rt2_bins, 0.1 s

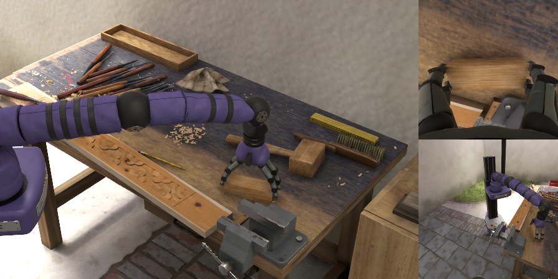R 743 75 35, 0 0 -100, 91 -41 0, 126, tips 18 -79 143, 18 75 145, -18 75 145, -18 -79 144. Camera 483 -1342 1204, 8 81 -58, 100 -9 1

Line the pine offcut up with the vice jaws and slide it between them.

0 128 129 128 128 128 128 8 128 128 128 128 128 128 128 128 128 128 128 128
